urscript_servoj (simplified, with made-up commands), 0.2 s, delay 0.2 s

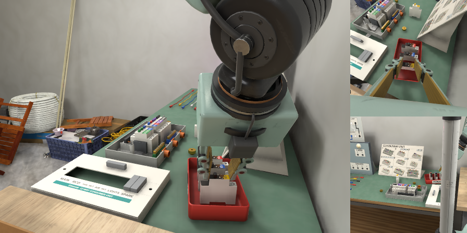R joints -10 59 79 43 56 52, 886 337 945, -17 54 -82, 95 31 0, 44. Torso joints 223. Base. Camera 937 -92 1202, -32 89 -31, 94 34 0
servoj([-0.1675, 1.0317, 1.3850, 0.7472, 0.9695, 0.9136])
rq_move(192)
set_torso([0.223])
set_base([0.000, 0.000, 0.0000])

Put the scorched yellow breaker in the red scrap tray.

servoj([-0.1682, 1.0300, 1.3871, 0.7482, 0.9690, 0.9133])
rq_move(166)
set_base([0.000, 0.000, -0.0002])
